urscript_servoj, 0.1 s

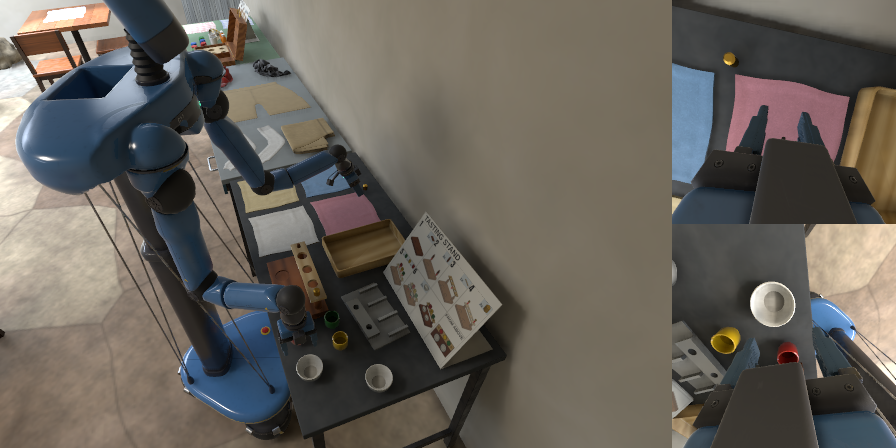R joints 24 -9 121 0 -112 48, 345 -334 942, 1 0 -100, -95 -31 -1, 77. L joints 25 13 89 3 -79 -6, 555 427 922, 37 12 -92, 33 -94 1, 44. Torso joints 781. Base. Camera 481 -965 2015, -1 73 -68, 100 -1 -3
servoj([0.4223, -0.1577, 2.1132, 0.0024, -1.9474, 0.8314]) # right
rq_move(46) # right
servoj([0.4402, 0.2182, 1.5601, 0.0484, -1.3805, -0.1054]) # left
rq_move(135) # left
set_torso([0.781])
set_base([0.000, 0.000, 0.0000])

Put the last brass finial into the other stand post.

servoj([0.4215, -0.1575, 2.1128, 0.0017, -1.9476, 0.8321]) # right
servoj([0.4906, 0.3018, 1.4037, 0.0261, -1.3058, -0.0724]) # left
set_base([0.000, 0.000, -0.0003])
